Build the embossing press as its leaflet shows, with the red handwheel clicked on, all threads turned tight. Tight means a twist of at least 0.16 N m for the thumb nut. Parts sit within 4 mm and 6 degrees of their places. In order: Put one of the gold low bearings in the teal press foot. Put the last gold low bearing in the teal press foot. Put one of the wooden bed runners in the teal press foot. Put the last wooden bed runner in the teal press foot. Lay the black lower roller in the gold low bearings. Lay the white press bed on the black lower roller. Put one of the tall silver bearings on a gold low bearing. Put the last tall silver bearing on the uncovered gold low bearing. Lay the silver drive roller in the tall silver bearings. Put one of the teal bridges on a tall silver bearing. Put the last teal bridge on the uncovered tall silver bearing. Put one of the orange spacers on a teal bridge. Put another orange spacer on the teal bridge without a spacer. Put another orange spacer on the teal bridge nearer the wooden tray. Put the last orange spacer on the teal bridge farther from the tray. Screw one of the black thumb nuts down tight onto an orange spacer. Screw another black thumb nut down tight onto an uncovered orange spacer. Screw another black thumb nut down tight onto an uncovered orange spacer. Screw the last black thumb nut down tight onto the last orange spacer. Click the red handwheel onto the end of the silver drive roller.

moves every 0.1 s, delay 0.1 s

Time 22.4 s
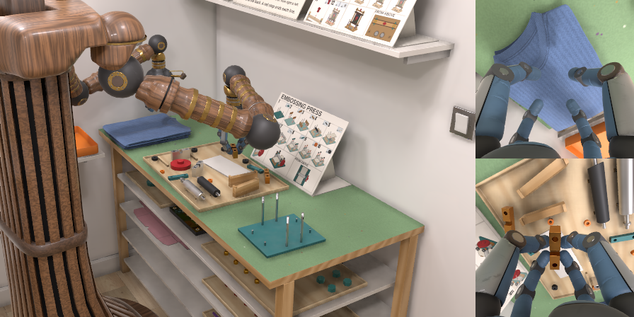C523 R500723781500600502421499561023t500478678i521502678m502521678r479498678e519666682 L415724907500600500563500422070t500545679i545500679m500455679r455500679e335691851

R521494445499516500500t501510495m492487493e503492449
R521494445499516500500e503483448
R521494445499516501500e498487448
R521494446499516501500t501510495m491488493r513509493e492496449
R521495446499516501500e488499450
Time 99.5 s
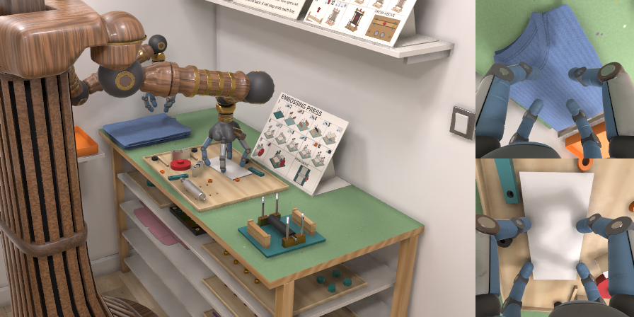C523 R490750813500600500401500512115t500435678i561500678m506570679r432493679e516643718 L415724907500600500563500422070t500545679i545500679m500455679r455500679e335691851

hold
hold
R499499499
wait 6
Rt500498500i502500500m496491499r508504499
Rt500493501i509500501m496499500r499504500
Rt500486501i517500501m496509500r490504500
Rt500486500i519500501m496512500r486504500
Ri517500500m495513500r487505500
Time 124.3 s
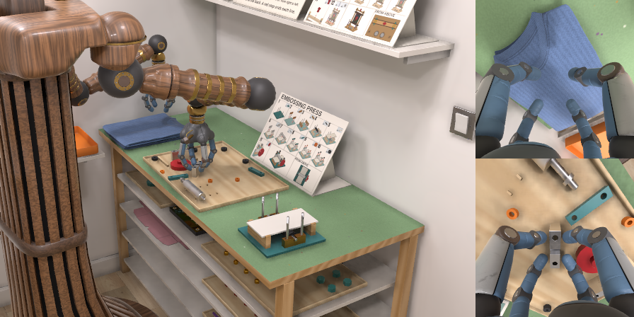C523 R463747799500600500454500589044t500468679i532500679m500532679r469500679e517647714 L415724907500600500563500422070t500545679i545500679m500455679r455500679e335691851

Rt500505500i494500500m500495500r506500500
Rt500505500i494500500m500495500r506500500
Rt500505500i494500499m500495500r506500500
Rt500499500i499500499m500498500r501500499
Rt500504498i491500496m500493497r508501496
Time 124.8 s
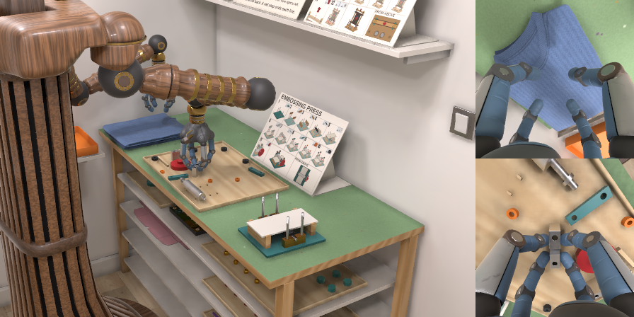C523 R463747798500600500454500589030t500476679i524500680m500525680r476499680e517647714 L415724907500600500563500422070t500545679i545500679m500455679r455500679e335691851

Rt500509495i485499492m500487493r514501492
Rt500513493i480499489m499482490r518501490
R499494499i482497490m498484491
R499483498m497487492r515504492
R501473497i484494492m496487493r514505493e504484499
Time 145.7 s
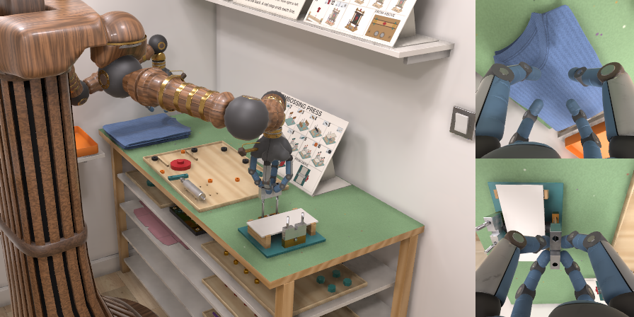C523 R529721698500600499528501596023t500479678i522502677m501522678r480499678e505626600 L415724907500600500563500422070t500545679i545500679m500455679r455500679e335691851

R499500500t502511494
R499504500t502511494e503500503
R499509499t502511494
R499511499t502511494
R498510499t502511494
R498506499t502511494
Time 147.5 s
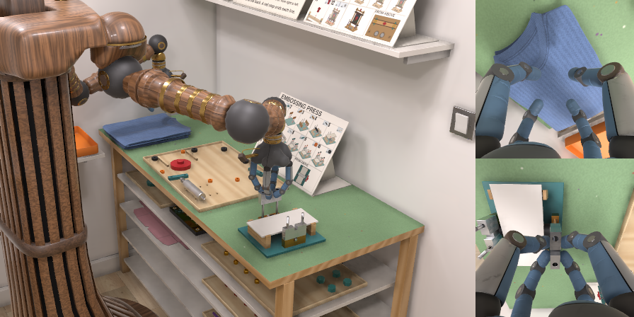C523 R529726698500600499528501596023t500479677i522502677m501522678r480499678e506628601 L415724907500600500563500422070t500545679i545500679m500455679r455500679e335691851

R500498500t502511494
R498499503t502511494
R498499499t502511494
R498499495t502511494
R498500497t502511494
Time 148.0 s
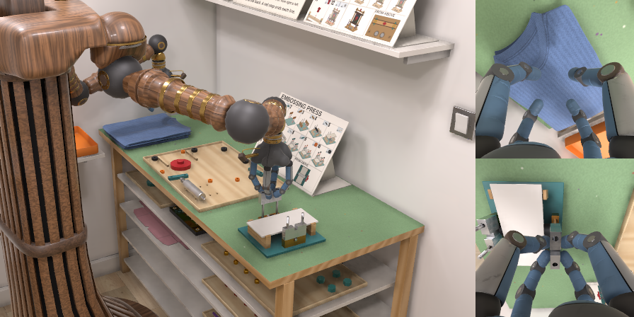C523 R529725698500600499528501596023t500479677i522502677m501522677r480499678e506628600 L415723907500600500563500422070t500545679i545500679m500455679r455500679e335691851

R498501500t502511494
R498501501t502511494
Rt502511494
Rt502511494
Rt502511494
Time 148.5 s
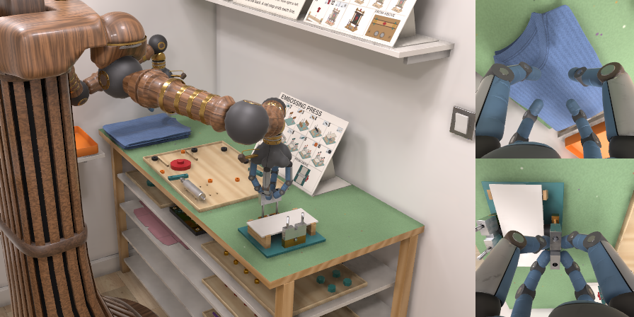C523 R529726698500600499528501596023t500479677i522502677m501522677r480499678e505629600 L415724907500600500563500422070t500545679i545500679m500455679r455500679e335691851

R499500499t502511494
R499507499t502511494
R499515499t502511494e503507505
R499521500t502511494
R498523500t502511494
R498519500t502511494
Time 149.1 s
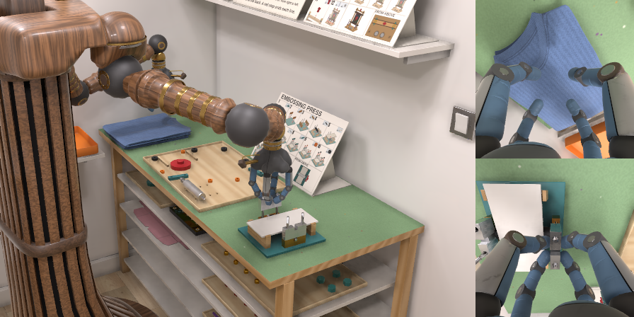C523 R529732698500600499528501596023t500479677i522502677m501522677r480499678e506632601 L415723907500600500563500422070t500545679i545500679m500455679r455500679e335691851

R498513499t502511494
R498507499t502511494
Rt502511494
Rt502511494
Rt502511494
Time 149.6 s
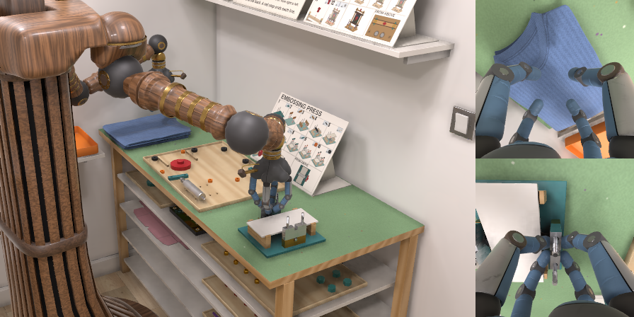C523 R529739698500600499528501596023t500479677i522503677m501522677r480499678e506636602 L415724907500600500563500422070t500545679i545500679m500455679r455500679e335691851

Rt501508495i490496495m492488494r511508494
R498498500t500503498i496497498m497496498r504503498
R499497500t500499500i501500500m500501500r499500500
R499497500t500499500m500501500r499500500
R499494500t500498500i502499500m499501500r498501500
R499487500t500498500i502498500m499502500r498501500
R499479500t500494500i506498500m499506500r493501500
R499471500t500487500i513498500m499513500r485501500e502482499
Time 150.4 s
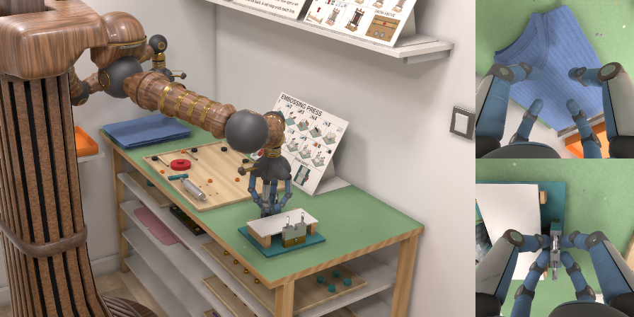C523 R529736698500600499528501596029t500476678i525503678m502525678r477498678e506635601 L415723907500600500563500422070t500545679i545500679m500455679r455500679e335691851

R498465501500499500500t500485501i515498501m499515501r483501501e503478501
R491466506500495500500t500489501m499511501r488501501e505479505
R482470514500489500500
R471483524500480500500
R461496532500474501500t500499500
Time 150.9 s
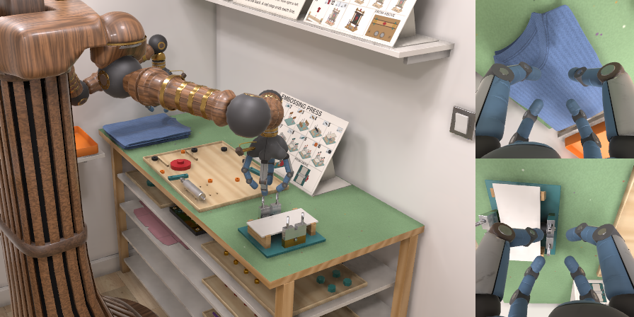C523 R525719701500600499520500598060t500460679i540500679m500540679r460500679e507624602 L415723907500600500563500422070t500545679i545500679m500455679r455500679e335691851

R458502536500472501500e523503535
R457503536500471500500e524503540
R457505535500471500500e523506543
R457507534500472501500e522507547 Le502500501
R458509534501472501500e520508551
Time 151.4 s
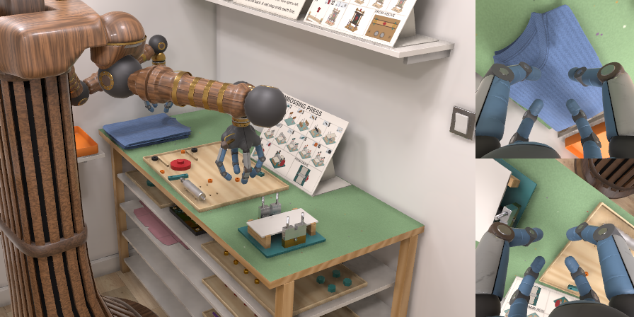C523 R502719721501600499466501594062t500459679i541500679m500541679r460500679e519625621 L415724907500600500563500422070t500545679i545500679m500455679r455500679e335690851

R457511534501472501500
R459511534500472500500
R459514533500473500500
R459516533501473501500e507515560
R460518532501473501500e504512560
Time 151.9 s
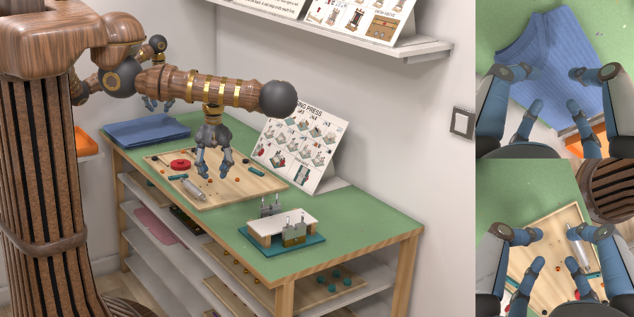C523 R479726740501600499422501563062t500459679i541500679m500541679r460500679e528631653 L415724907500600500563500422070t500545679i545500679m500455679r455500679e335691851

R465522528501476500500
R471525523501481500500
R482524513501489501500
R493519504501495500500
R498511499
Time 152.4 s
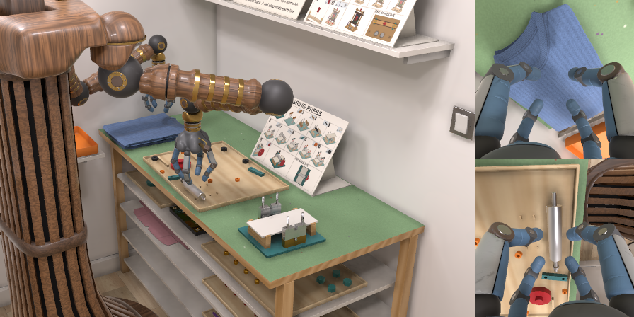C523 R462739755500600499404500527062t500459679i541500679m500541679r460500679e528640680 L415724907500600500563500422070t500545679i545500679m500455679r455500679e335691851

R500503499
hold
hold
hold
hold
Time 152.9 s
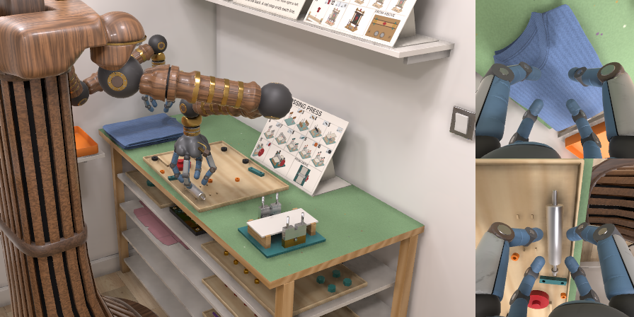C523 R461742755500600500403501526062t500459679i541500679m500541679r460500679e527642680 L415724907500600500563500422070t500545679i545500679m500455679r455500679e335691851

R500499498
hold
R500500498
hold
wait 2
R500510499
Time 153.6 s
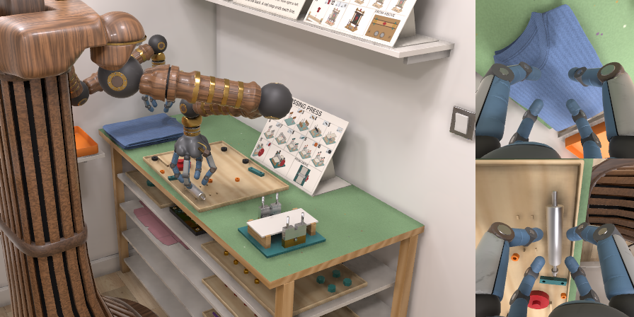C523 R462742755500600500403500526062t500459679i541500679m500541679r460500679e527642680 L415724907500600500563500422070t500545679i545500679m500455679r455500679e335691851

R501520499500500501500
R501521499
R500517499
R499509499
R500502499
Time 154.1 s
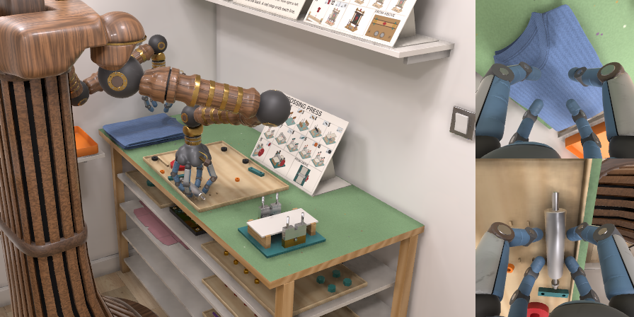C523 R462751755499600499403500526062t500459679i541500679m500541679r460500679e526647680 L415724907500600500563500422070t500545679i545500679m500455679r455500679e335691851

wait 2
Rt500502500i498500500m500497500r503500500
Rt500505500i495500500m500495500r505500500
Rm500495500r505500500
Rt500505500i495500500m500495500r505500500
Rt500505500i495500500m500495500r505500500
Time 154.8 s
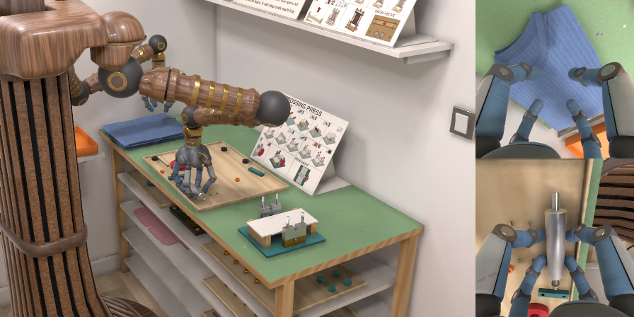C523 R462751755499600500403500526053t500464679i537500679m500537679r464500679e526648680 L415724907500600500563500422070t500545679i545500679m500455679r455500679e335691851

Ri500499500m500500499r505500500
Rt500505501i501500500r506500500
Rt500502499i495500498m499495498r504500498
Rt500506497i487500495m499487496r509500495
Rt500509495i480499492m499480493r514501493
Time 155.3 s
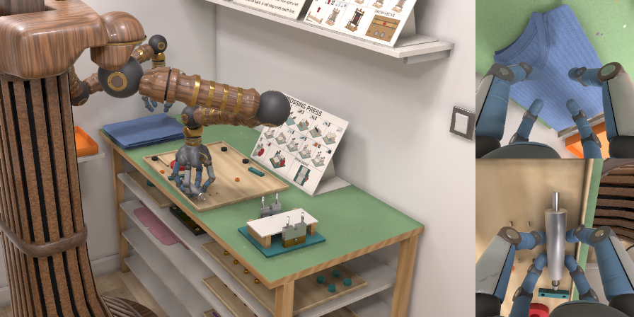C523 R462751755500600500403500526048t500469680i536501679m501536679r469500679e526648680 L415724907500600500563500422070t500545679i545500679m500455679r455500679e335691851

R499497499t500511494m499480492r516502492
R499488499i485497493m498484493r515503493
R500478498501501500500i486495494m497487494r515504493
R504468496501504500500m496487494e504481493
R508462491500509500500i486494494m495487494r514505493e505477487
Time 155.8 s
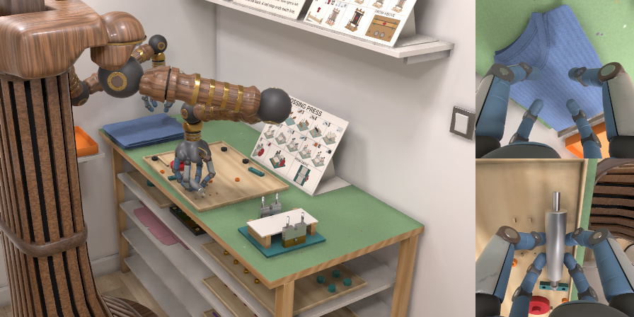C523 R462745755499600500404499527041t500470678i530503677m503530677r471498678e527645679 L415724907500600500563500422070t500545679i545500679m500455679r455500679e335691851

R517465482500520500500e504482469
R526472473500531500500i486493493e501489453
R531479469499537500500e499494445
R533484467499539500500i486492493m494487494r514506493e495497444
R533485467500539500500e491497443
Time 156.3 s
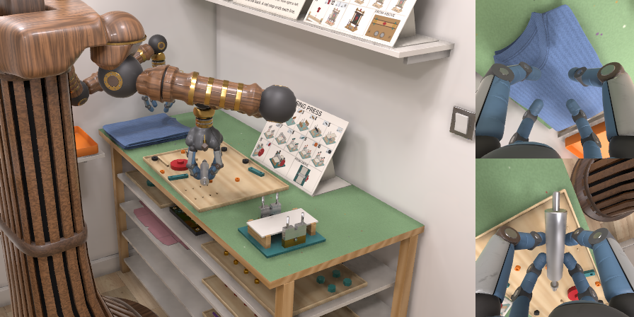C523 R475729742500600500430500572041t500470678i530503677m503530677r471498677e528637659 L415724907500600500563500422070t500545679i545500679m500455679r455500679e335691851

R532485468500539500500i486491493m493487494e488497446
R532486468499539500500e486497450
R532487467499539500500e483499453
R533488467499539500500t500511495i486490494r514507494e482498455
R533490468499539500500e481499459
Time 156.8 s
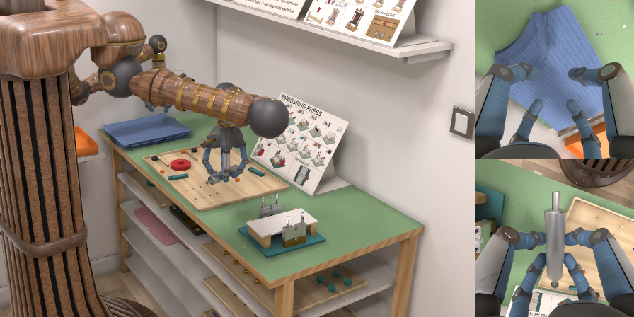C523 R493722724499600500500500600041t500469678i531502677m503530677r471498677e520636627 L415724907500600500563500422070t500545679i545500679m500455679r455500679e335691851

R532491468500539500500i486489494m492487495r514508494e479499462
R532492468500539499500
R532494468499539499500
R531495468499539500500i486489493m491487494r514508493
R532496468500539500500e480503476
